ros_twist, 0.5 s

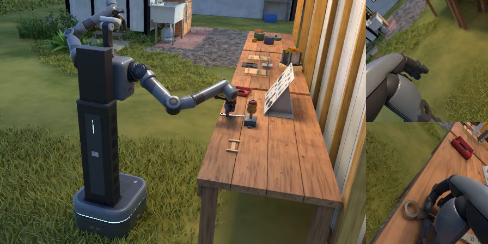R 234 -733 850, -1 -1 -100, 100 10 -1, 4, tips 17 30 108, 25 58 109, 6 44 65, -13 41 58. L 578 184 1253, 0 0 -100, -100 -1 0, 96, tips 17 13 122, 29 -106 123, 6 -107 125, -18 -107 121. Base. Camera -1837 -1077 1719, 87 27 -41, 31 -95 4

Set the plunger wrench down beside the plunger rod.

right_twist: {linear: {x: 0.000, y: 0.000, z: 0.000}, angular: {x: 0.00, y: 0.00, z: 0.00}}
right_gripper: {position: 0.008}
right_thumb: {thumb_x: -0.002, thumb_y: -0.012, thumb_z: 0.002}
right_index: {index_x: 0.000, index_y: 0.012, index_z: 0.003}
right_middle: {middle_x: 0.000, middle_y: 0.000, middle_z: 0.000}
right_ring: {ring_x: 0.000, ring_y: 0.000, ring_z: 0.000}
left_twist: {linear: {x: 0.000, y: 0.000, z: 0.000}, angular: {x: 0.00, y: 0.00, z: 0.00}}
left_gripper: {position: 0.096}
left_thumb: {thumb_x: 0.000, thumb_y: 0.000, thumb_z: 0.000}
left_index: {index_x: 0.000, index_y: 0.000, index_z: 0.000}
left_middle: {middle_x: 0.000, middle_y: 0.000, middle_z: 0.000}
left_ring: {ring_x: 0.000, ring_y: 0.000, ring_z: 0.000}
cmd_vel: {linear: {x: 0.000, y: 0.000}, angular: {z: 0.000}}
